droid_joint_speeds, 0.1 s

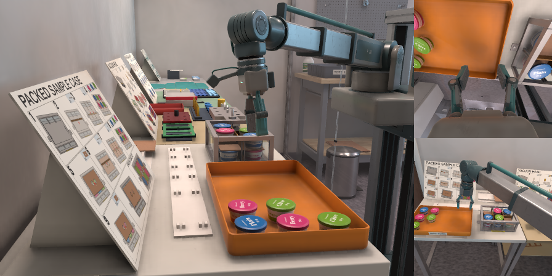R joints -41 96 168 167 8 -96 37, 621 544 133, -10 9 -99, 8 -99 -10, 60. Torso joints 650. Camera 832 1409 328, -11 -97 -24, -99 11 0

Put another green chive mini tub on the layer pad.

[-0.29, -0.08, 0.094, 0.094, -0.19, 0.13, 1.41, 0.38, 0.000]
